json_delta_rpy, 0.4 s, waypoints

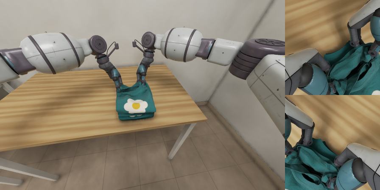R 731 -101 895, -81 7 -59, 58 25 -77, 0, tips 26 50 152, 32 72 154, 6 69 153. L 712 41 893, -79 -19 -59, -62 16 77, 0, tips 22 -52 151, 30 -72 154, 5 -68 152. Base. Head -10 42. Camera 256 -14 1247, 73 -13 -67, -17 -98 0

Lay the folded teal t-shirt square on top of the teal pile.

{"right": {"position": {"x": 1.4, "y": -0.3, "z": -2.3}, "rotation": {"roll": 0.1, "pitch": 0.0, "yaw": -0.1}, "thumb": {"thumb_x": -2.0, "thumb_y": 21.0, "thumb_z": -7.9}, "index": {"index_x": -1.8, "index_y": -16.9, "index_z": -5.8}, "middle": {"middle_x": 0.0, "middle_y": -5.0, "middle_z": -2.0}}, "left": {"position": {"x": -0.2, "y": -0.3, "z": -3.6}, "rotation": {"roll": -0.1, "pitch": 0.1, "yaw": 0.0}, "thumb": {"thumb_x": 3.6, "thumb_y": -26.1, "thumb_z": -12.0}, "index": {"index_x": -1.0, "index_y": 20.7, "index_z": -8.6}, "middle": {"middle_x": 0.8, "middle_y": 6.0, "middle_z": -3.2}}}
